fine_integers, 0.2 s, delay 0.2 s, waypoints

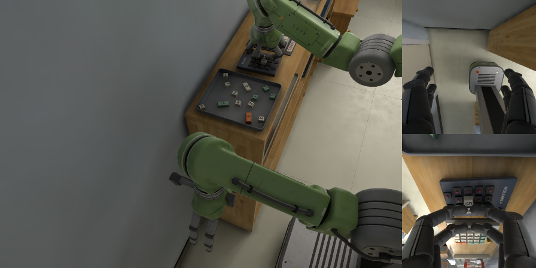R 487 -332 42, 1 -31 -95, 100 2 0, 3, tips 18 -9 131, 18 10 130, -18 10 130, -18 -9 130. L 419 242 63, 0 0 -100, 0 -100 0, 126, tips 18 74 147, 18 -74 147, -18 -74 147, -18 74 147. Base. Camera 284 452 749, 31 -48 -82, -90 -43 -9
48735,-33158,4194,20283,20666,-3255,316,1835,-947,13088,1842,969,13031,-1842,1002,13035,-1842,-949,13042,41903,24177,6300,-31410,0,31,12610,1842,7401,14657,1842,-7408,14653,-1842,-7408,14653,-1842,7408,14653,0,0,0

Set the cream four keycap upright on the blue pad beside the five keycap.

48965,-32151,4310,19313,21480,-3112,1542,1835,-1650,13090,1842,1583,13039,-1842,1606,13036,-1842,-1653,13043,41911,24167,6280,-31404,0,28,12610,1842,7401,14657,1842,-7409,14653,-1842,-7409,14653,-1842,7409,14653,-21,15,0
